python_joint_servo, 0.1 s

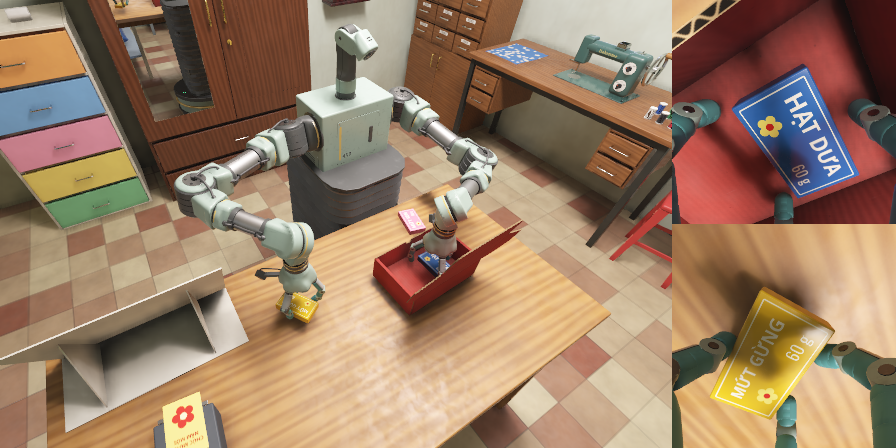R joints 107 68 -108 105 -117 103 63, 446 -411 51, 1 0 -100, -50 87 0, 63, tips 0 -50 147, 28 19 146, -29 19 146. L joints 82 9 -79 80 -142 121 119, 531 -6 19, 0 0 -100, -3 100 0, 112, tips 0 64 147, 55 -32 147, -55 -32 147. Torso joints 224. Base. Camera 941 -612 876, -59 37 -71, 53 85 1
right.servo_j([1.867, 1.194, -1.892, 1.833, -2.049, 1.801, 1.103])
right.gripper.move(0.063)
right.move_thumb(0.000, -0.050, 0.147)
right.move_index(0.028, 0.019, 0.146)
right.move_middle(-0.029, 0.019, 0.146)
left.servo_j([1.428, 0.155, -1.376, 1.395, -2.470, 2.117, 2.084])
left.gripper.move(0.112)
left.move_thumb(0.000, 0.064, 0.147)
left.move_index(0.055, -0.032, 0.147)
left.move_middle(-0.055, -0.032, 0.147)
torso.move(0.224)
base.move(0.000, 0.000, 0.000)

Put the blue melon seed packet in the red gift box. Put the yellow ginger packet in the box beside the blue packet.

right.gripper.move(0.048)
right.move_thumb(0.000, -0.037, 0.146)
right.move_index(0.030, 0.012, 0.146)
right.move_middle(-0.028, 0.011, 0.145)
left.servo_j([1.445, 0.154, -1.374, 1.394, -2.462, 2.128, 2.079])
base.move(0.000, 0.000, 0.001)
